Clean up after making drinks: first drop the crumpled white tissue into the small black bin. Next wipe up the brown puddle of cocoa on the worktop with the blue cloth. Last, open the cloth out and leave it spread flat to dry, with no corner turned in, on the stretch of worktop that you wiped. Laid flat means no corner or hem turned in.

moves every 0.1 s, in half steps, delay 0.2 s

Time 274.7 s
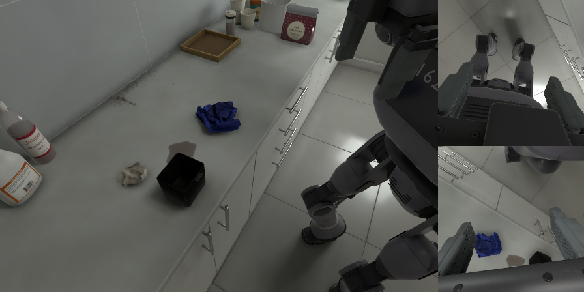C548 R573556388499600499522499402094e572521458 L549554335500600500477500597094e586513276

hold
R500504500 L500504500
R500516500e500516500 L500516500e500516500
R500532500e500534500 L500532500e500534500
R500546500e500544500 L500546500e500544500
R500554500e498546502 L500554500e497546497
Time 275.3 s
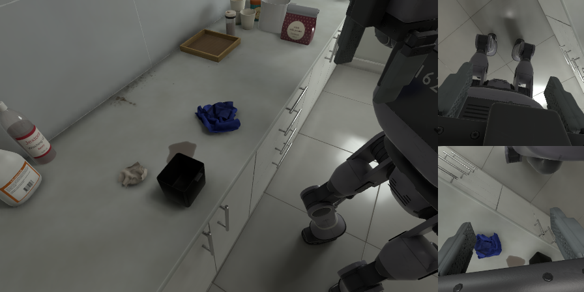C548 R573559388499600499522499402094e572522458 L549557335499600500477500597094e586515276

R500550500e498544500 L500550500e498544498
R500540500e500542500 L500540500e500542500
R500538500e500542500 L500538500e500542502
R500542500e500542500 L500542500e500542500
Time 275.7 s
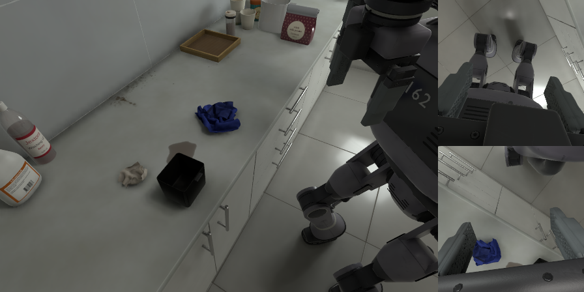C548 R573570388499600499522499402094e571532458 L549567335500600500477500597094e586524275

R500542500e500542500 L500542500e500540500
R500538500e500540500 L500538500e500540500
R500528500e502536498 L500528500e503538503
R500516500e503524497 L500516500e503524503
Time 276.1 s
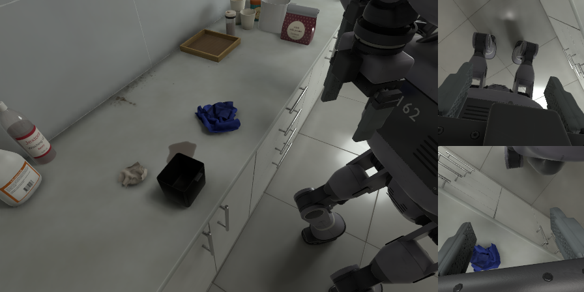C548 R573579388499600499522499402094e571541458 L549576335500600499477500597094e586533275

hold
hold
hold
hold
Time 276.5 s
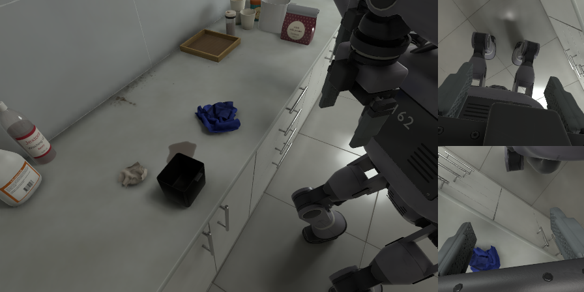C548 R573581388499600499522499402094e572546458 L549579335500600500477500597094e586539276

R488504501498508500500
R473506500494516501500
R453510498490530502500
R434514498487542505500
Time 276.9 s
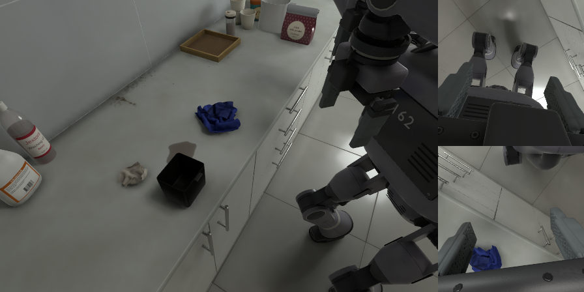C548 R571582388499600498518498402094e572547458 L549579335499600500477500597094e586538276

R416518497485552505500e498522519
R402520498483560506500e497522517
R396522500481564506500e495522513
R393522498479566507500e492520510
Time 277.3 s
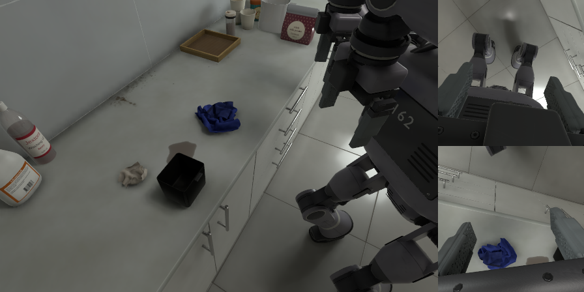C548 R555585388494599489486488402094e570551462 L549579335499600500477500597094e586538276

R395520498479566508500e491514506
R396520500481564508500e490510500
R394520502481564508500e487508495
R394520500481564506500e484504491
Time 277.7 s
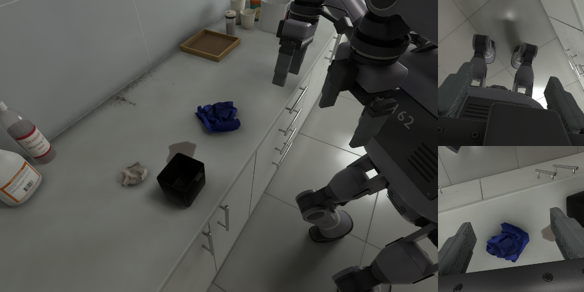C548 R533589388482596480442473423094e569555464 L549579335499600500477500597094e586538276

R393522498479564507500e481502486
R397524497477562507500e478502482
R400528493474558503500e475506481
R403532486469552500497e471510480
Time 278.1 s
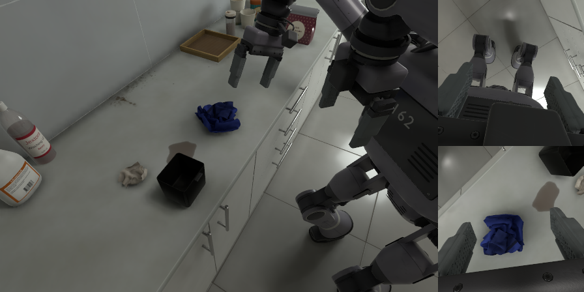C548 R510594388468592477416462462094e565556461 L549579335499600500477500597094e586538276

R407540477465546497500e467518480
R410544472458542495495e465524481
R409546468456540495500
R411544468456538495500
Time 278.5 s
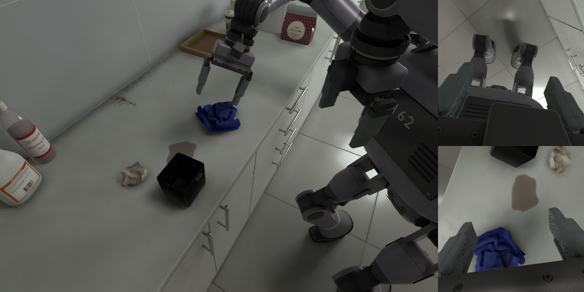C548 R489601385460586469409460505089e559558457 L549579335499600500477500597094e586538276

R411544468456538495500
R411546468456538495500
R409544468456538495500
R411542468456538495497
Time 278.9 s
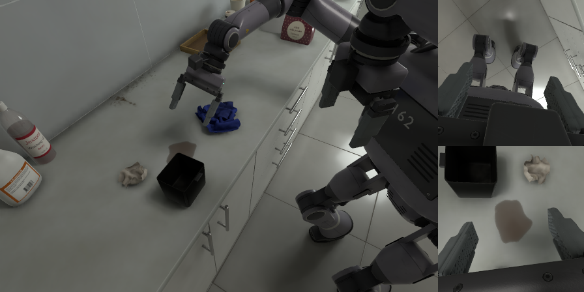C548 R470611379453576455414472542089e550565452 L549579335499600500477500597094e586538276

R420538472460536496500
R432532478467530497500
R450522484475522497500
R467514489484514499500
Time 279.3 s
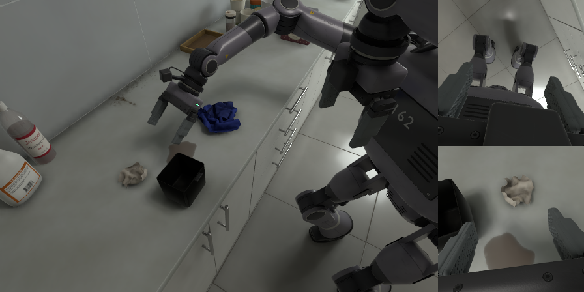C548 R452620373443564448428492569088e542575444 L549579335499600500477500597094e586538276

R484506491492506500500
hold
hold
hold
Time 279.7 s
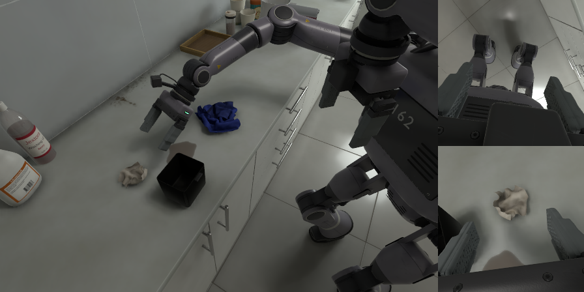C548 R446623371439559447434500575086e539580440 L549579335499600500477500597094e586538276

hold
R494508493498502502504
R486518484498502502508
R474534475498502502500
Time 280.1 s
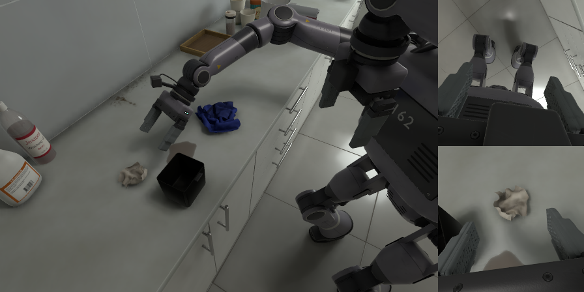C548 R445623371439559447434500576086e539580439 L549579335500600500477500597094e586538276

R466546466497504505500
R461552461495504505500
R459550462497504505500
R462544467499502504500
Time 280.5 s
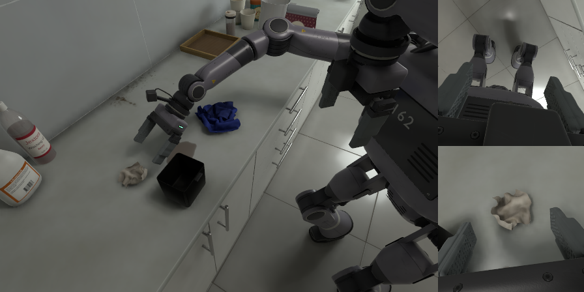C548 R440631365436556447436500577094e536585433 L549579335499600500477500597094e586538276

R468536472
R475528481498502502500
R485518489
R493508495
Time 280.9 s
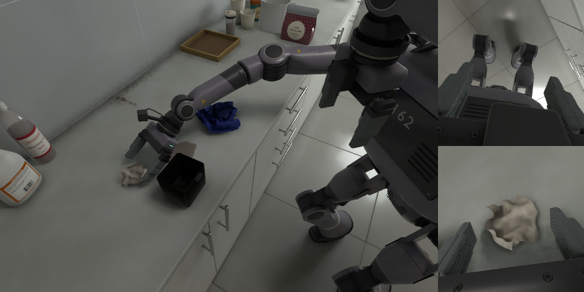C548 R432640358435554447437500578094e533597419 L549579335499600499477500597094e586538276

R498502498500500500500
hold
hold
hold
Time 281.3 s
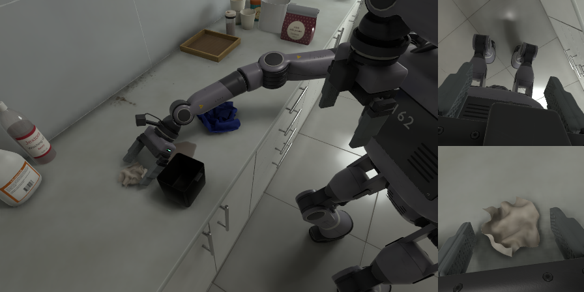C548 R431642357434554447437500578094e533601414 L549579335499600500477500597094e586538276

R500504500
R500510500
R500512500
R500512500
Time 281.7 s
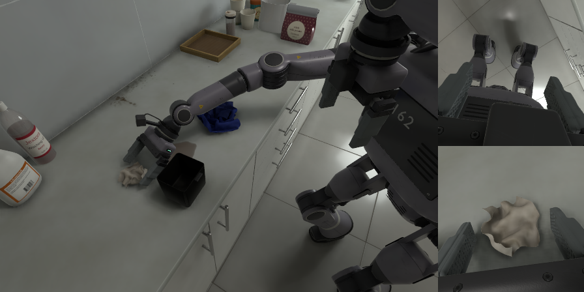C548 R431642357434554447437500578094e533601414 L549579335500600500477500597094e586538276

R500512500
R500500500
hold
hold
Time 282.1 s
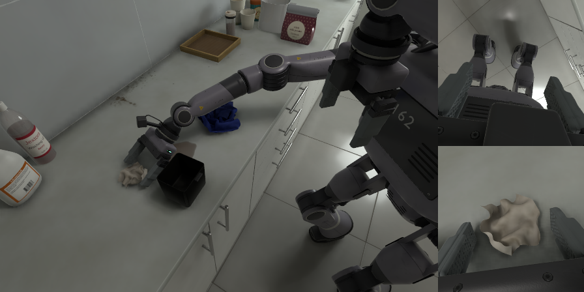C548 R431643357434553447438501578094e533602414 L549579335499600500477500597094e586538276

hold
hold
hold
R500498500500500500460
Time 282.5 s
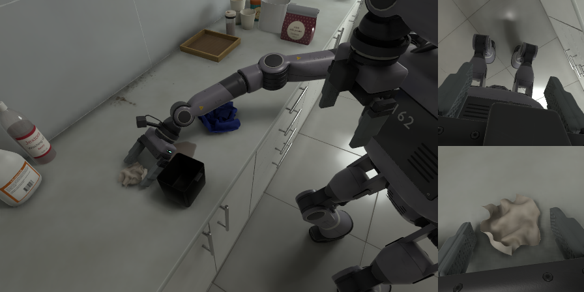C548 R431643357434554447437500578094e533602414 L549579335500600500477500597094e586538276

R500496500500500500460
R500496500500500500460
hold
hold
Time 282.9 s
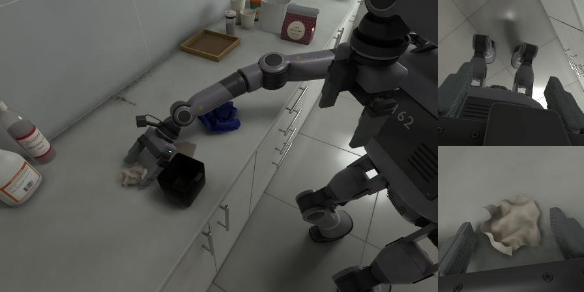C548 R431643357434554447437500578094e533601414 L549579335500600500477500597094e586538276

R500500500500500500460
R500500500500500500490
R498500500500500500490
R500500500500500500490
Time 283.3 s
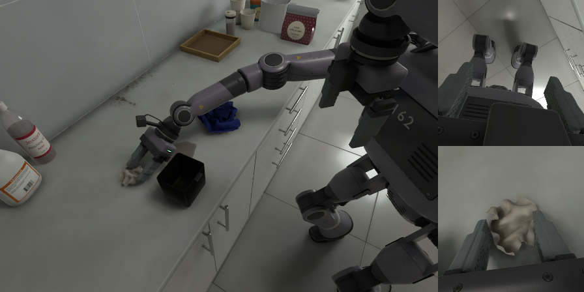C548 R431643357434554447437500578054e533601414 L549579335500600500477500597094e586538276

hold
R500500500500500500490
R500500500500500500490
R500502500500500500490
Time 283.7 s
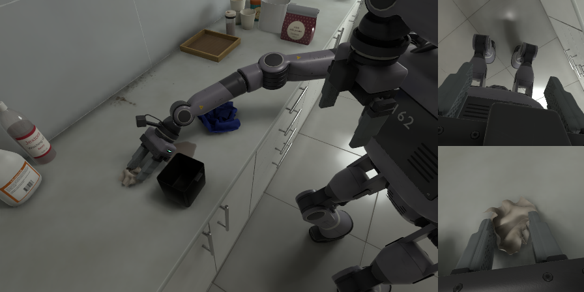C548 R431643357434554447437500578036e533601414 L549579335500600500477500597094e586538276

R500500500500500500490
R500500500500500500490
R500500500500500500490
R500500500500500500493
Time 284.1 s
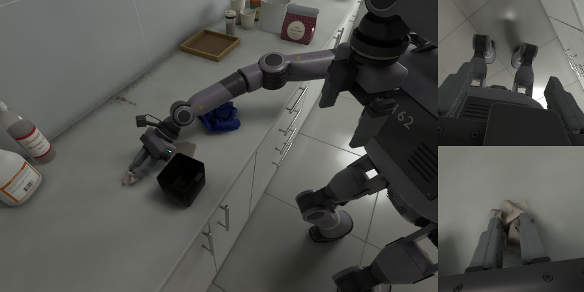C548 R431643357434554447437500578014e533601414 L549579335500600500477500597094e586538276

R500500500500500500493
R500500500500500500495
R500498500
R500490502502500500500
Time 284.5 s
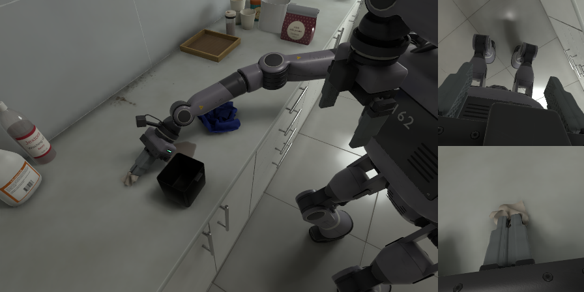C548 R431643357434554447437500578002e533601414 L549579335500600500477500597094e586538276

R503478503503500497500
R508460507503502495500
R510442508505502493500
R516430509508502490500
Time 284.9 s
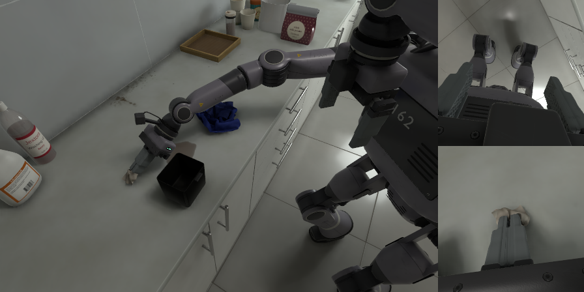C548 R431639358435556448437500578002e532599415 L549579335500600500477500597094e586538276

R523424503511502485500
R536424498513502483500
R551432489514504481500
R563446480516504480500
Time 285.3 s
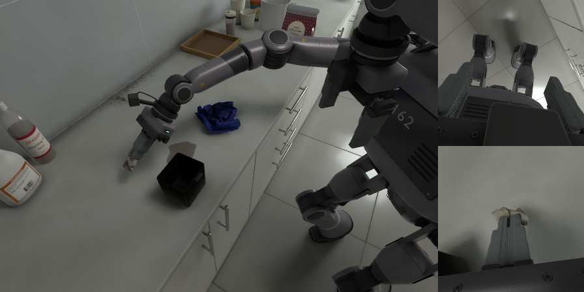C548 R435624359439564453439500579002e533587418 L549579335500600500477500597094e586538276

R574460472516504478500
R583478468516504480500
R585492468515504483500
R579512469509502486500
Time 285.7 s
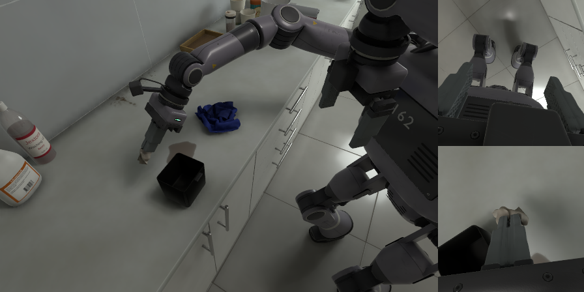C548 R450613354448577462441500581002e536572418 L549579335500600500477500597094e586538276

R570526473506502489500e512472498
R553532479504500491500
R537530484503500495500
R519526492
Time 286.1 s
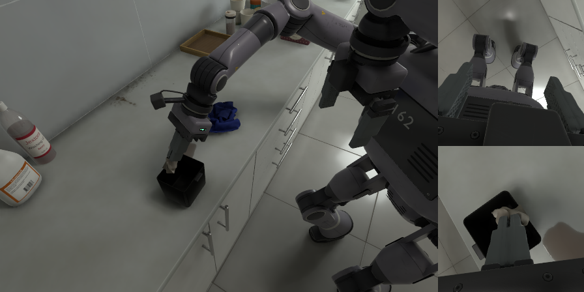C548 R466616348455584469443500582002e539563418 L549579335500600500477500597094e586539276

R507518496
hold
hold
R500500500
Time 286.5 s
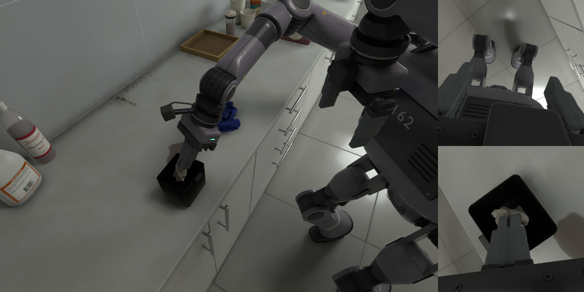C548 R470621346456585470443500582002e539563417 L549579335500600500477500597094e586539276

hold
R500500500500500500540
R500500500500500500540
R500500500500500500540
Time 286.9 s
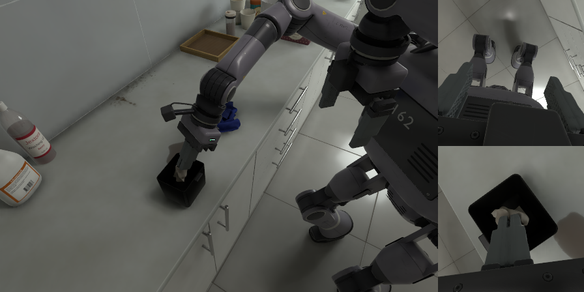C548 R470621346456585470443500582002e539563417 L549579335500600500477500597094e586539276

R500500500500500500540
R500500500500500500529
hold
hold
